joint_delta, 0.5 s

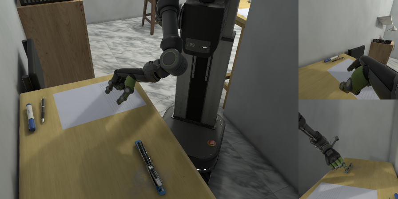R joints 140 -8 22 86 112 81 -5, 558 -159 98, 56 -35 -75, -37 -92 15, 27, tips 16 20 113, 17 76 113, 7 49 70, -12 46 63, -26 44 58. Torso joints 575. Camera 1083 180 564, -72 -30 -62, -39 92 0

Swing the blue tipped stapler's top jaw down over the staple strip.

R557550521617395339461497t500503500i500501500m500501500r500500501l500500500
